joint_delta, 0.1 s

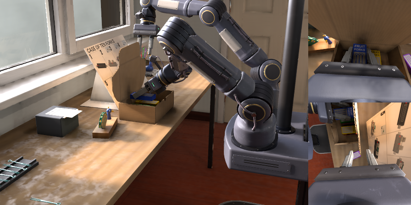R joints -26 49 -55 44 38 99 81, 597 -161 230, 0 32 -95, 100 0 0, 40. L joints 3 46 43 115 60 -64 110, 547 32 93, 82 0 -57, 0 -100 0, 42. Torso joints 355. Base. Camera -42 1397 553, 34 -89 -32, -94 -35 -1

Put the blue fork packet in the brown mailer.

R500499500501500500500500 L504534480493458504519493 B500500500
